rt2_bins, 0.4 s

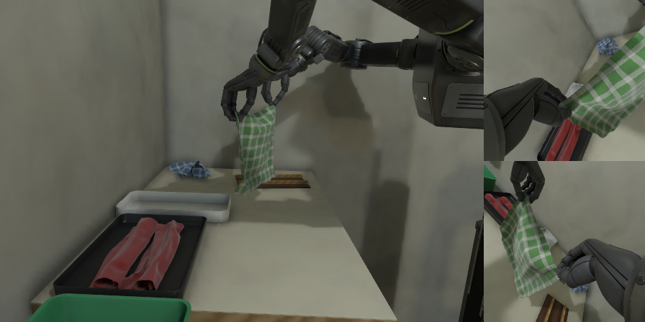R 479 -122 302, 9 0 -100, 91 40 8, 0, tips 14 38 102, 17 49 105, 4 46 104, -11 43 103, -23 44 92. L 516 88 279, 9 1 -100, -97 24 -9, 0, tips 14 -38 102, 18 -49 105, 4 -47 104, -11 -45 102, -23 -47 92. Base. Camera 263 868 373, 29 -93 -24, -95 -30 2

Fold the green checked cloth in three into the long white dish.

0 130 130 127 128 128 128 255 128 128 128 128 128 128 128 128 128 128 128 128 128 128 128 130 130 127 128 128 128 255 128 128 128 128 128 128 128 128 128 128 128 128 128 128 128 161 162 93
